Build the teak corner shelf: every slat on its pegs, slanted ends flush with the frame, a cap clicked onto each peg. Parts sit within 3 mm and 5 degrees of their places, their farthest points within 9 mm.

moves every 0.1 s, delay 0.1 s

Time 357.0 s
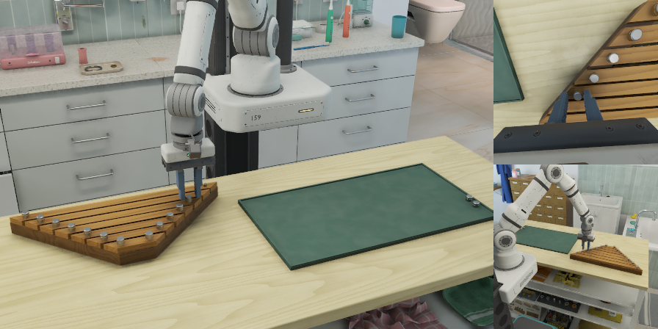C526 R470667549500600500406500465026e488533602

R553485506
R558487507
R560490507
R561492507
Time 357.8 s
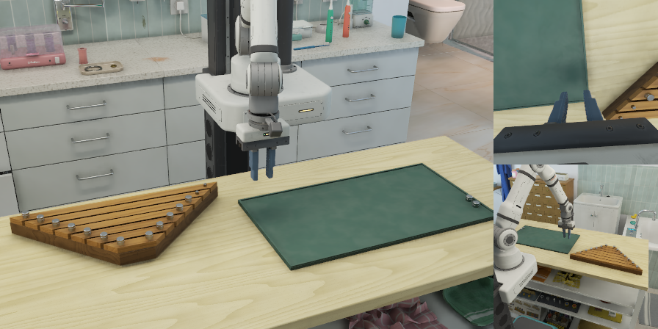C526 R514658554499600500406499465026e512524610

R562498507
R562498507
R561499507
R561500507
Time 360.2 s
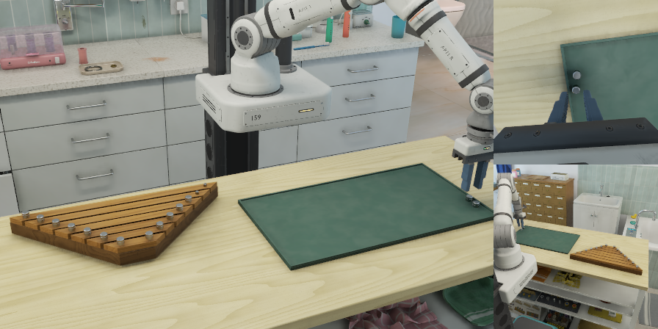C526 R638673567499600499406499465026e579559614

hold
R499506500
R499512500
R499516500
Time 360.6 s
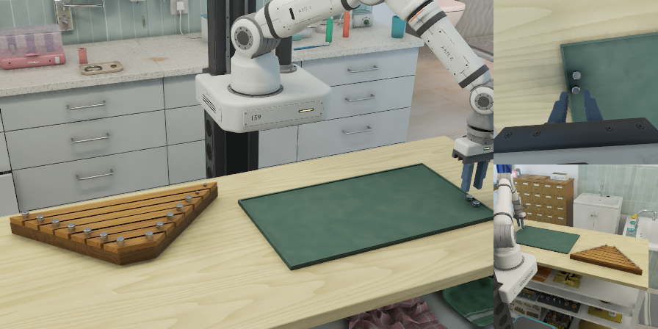C526 R638674567499600499406499465026e579559614

R500514500
R500510500
R500507500
hold
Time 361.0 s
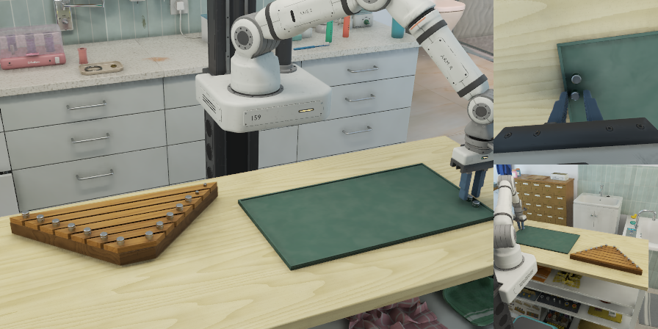C526 R638679567499600499406499465026e581562613

hold
hold
R500500500500500500474
hold
hold
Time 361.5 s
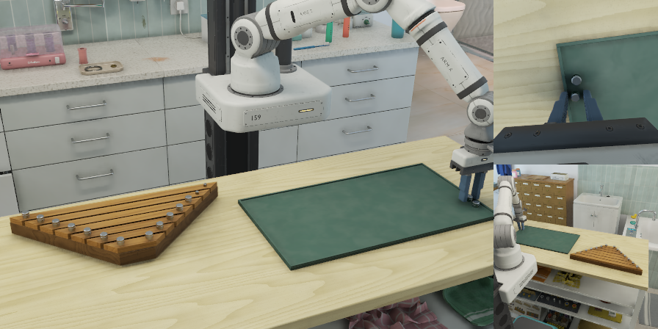C526 R638680567499600499406499465026e581563613

hold
hold
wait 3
R498491500
R494481500
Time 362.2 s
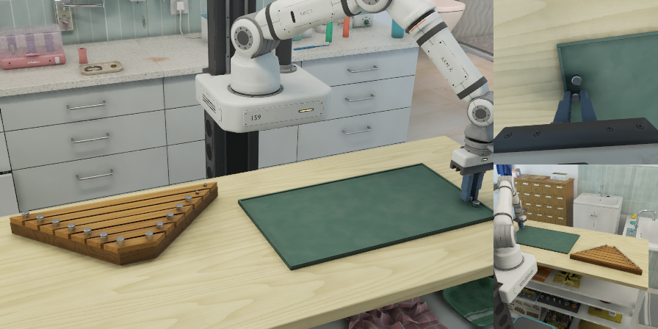C526 R638680567499600499406499465014e581563613

R480475499
R464476498
R451480497
R445483497
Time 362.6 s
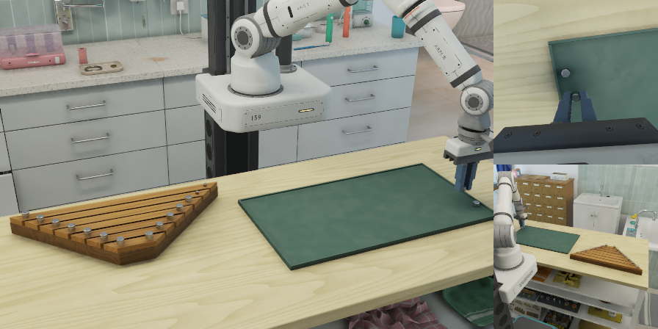C526 R631672567499600499406499465014e575554614

R442488497
R442490497
R441492496
R441492496
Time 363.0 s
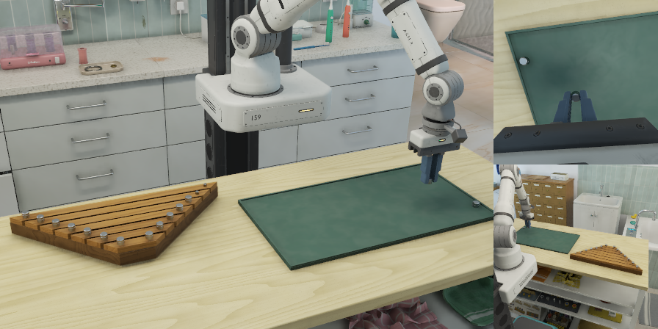C526 R608667565500600499406500465014e563541613

R440493497
R441494497
R441495497
R441496496
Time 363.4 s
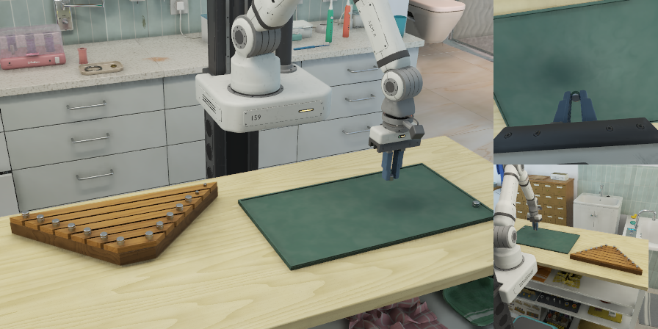C526 R584664564500600500406500465014e550533613

R441496496
R441497496
R441497497
R440497497
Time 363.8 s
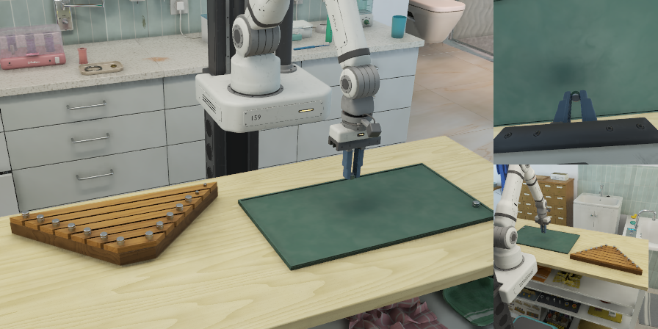C526 R561662563500600500406500465014e537527612

R441497496
R441498496
R441498496
R440498497
